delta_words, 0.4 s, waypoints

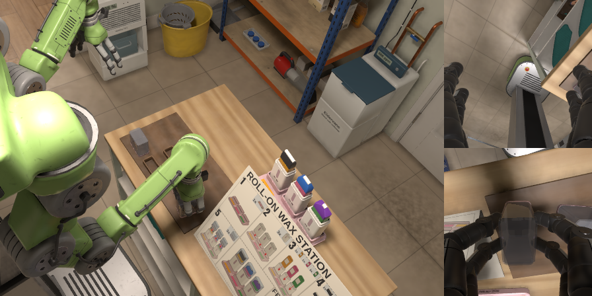R 6 1053 535, 0 100 0, -42 0 91, 33, tips 18 -24 146, 18 25 146, -18 25 146, -18 -24 146. L -306 938 963, 0 100 0, 90 0 -43, 126, tips 18 74 147, 18 -74 147, -18 -74 147, -18 74 147. Base. Camera 1133, 8 82 57, 100 -10 0

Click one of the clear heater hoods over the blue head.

R right 37 up 60 away 60 ccw 12 close 14t500532484i500454473m500454474r500544475 L right 0 B500500500
